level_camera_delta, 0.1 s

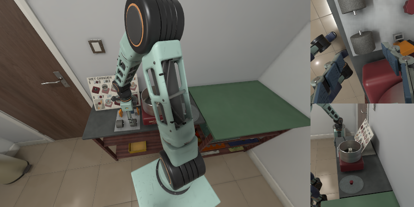R -161 599 411, 2 100 0, -11 1 99, 80. Base. Camera 713, 0 75 67, 100 0 0

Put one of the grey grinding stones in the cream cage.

R500511500500500500500 B500500500
